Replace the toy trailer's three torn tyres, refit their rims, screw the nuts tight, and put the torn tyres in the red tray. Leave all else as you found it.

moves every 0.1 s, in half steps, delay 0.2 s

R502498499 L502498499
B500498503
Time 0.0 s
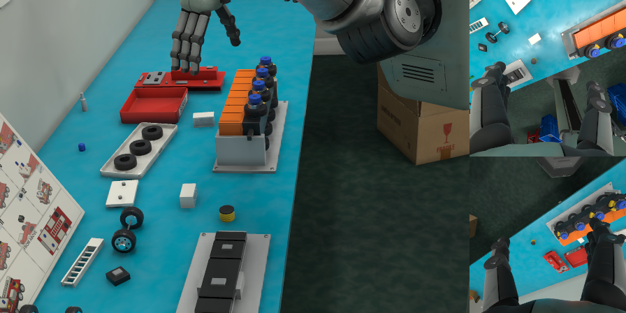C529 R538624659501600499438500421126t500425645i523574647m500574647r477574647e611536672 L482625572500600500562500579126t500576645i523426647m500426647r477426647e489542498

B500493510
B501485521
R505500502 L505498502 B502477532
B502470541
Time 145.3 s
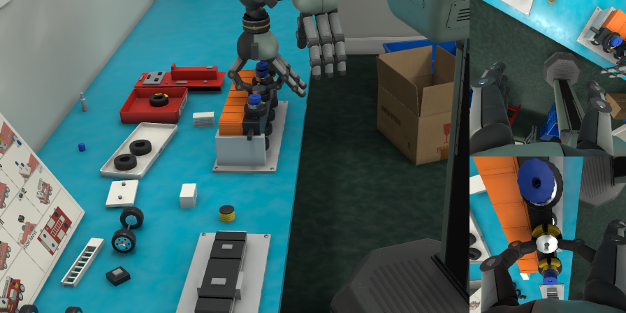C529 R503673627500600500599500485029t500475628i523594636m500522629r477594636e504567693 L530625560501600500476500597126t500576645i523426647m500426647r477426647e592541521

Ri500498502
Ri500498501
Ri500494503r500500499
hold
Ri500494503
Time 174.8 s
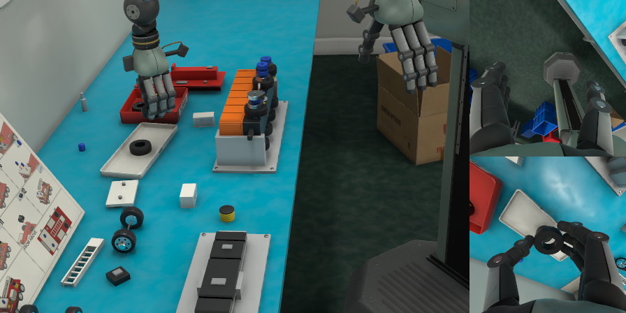C529 R443677628500600500551500414046t500469645i523524646m500532647r477529647e493582679 L561625540500600500451500587126t500576645i523426647m500426647r477426647e632542518

hold
hold
R510486502500496500500
R519474502500492500500
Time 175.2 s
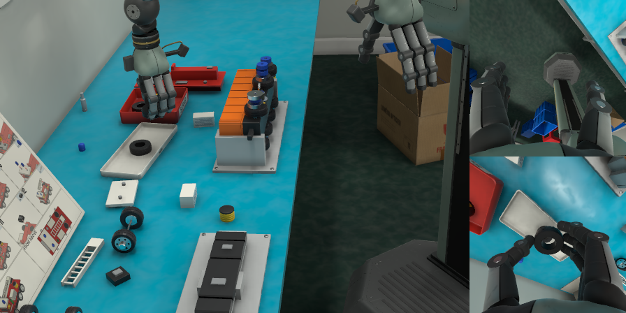C529 R443678627500600500551500414046t500469645i523524646m500532647r477529647e493583678 L560626539501600500451500587126t500576645i523426647m500426647r477426647e632542518

R531460501500488500500
R543450497500482500500
R556438496500474500500
R569430496500466500500e517444525
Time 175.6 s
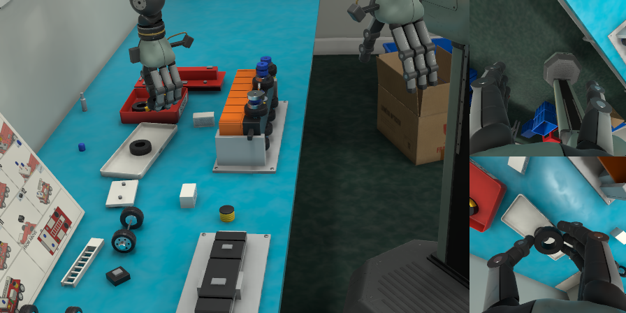C529 R449670627500600500559500419046t500469645i523524646m500532647r477529647e494577683 L561625540501600500451500587126t500576645i523426647m500426647r477426647e632542518

R580434495500462500500e522436523
R588446494500458500500e521448521
R594468493502456499500e514468520
R599484493502456499500e510480515
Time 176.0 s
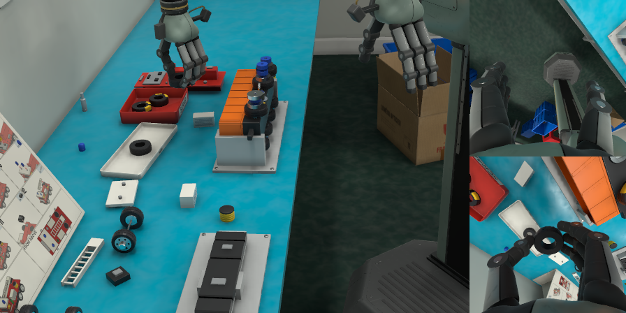C529 R465657625499600500580500439046t500469645i523524646m500532647r477528647e498565690 L561625540501600500451500587126t500576645i523426647m500426647r477426647e632542518

R599494493501458497500e507486510
R596498492499462498500e505490506
R585500493500470500500
R574500493500476500500
